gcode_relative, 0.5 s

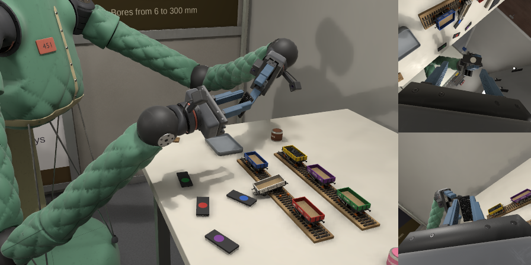R 765 -201 185, 74 66 12, 63 -61 -48, 26. L 781 -101 173, -26 -92 -30, 35 -38 86, 75. Camera 871 -1019 471, -22 88 -41, 97 25 1

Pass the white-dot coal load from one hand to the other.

T1 G91 G1 X6.5 Y-25.3 Z-38.4 A-24.4 B12.7 C-4.5 S22.3
T2 G91 G1 X-92.3 Y15.5 Z-31.1 A23.9 B-14.6 C2.2 S75.2
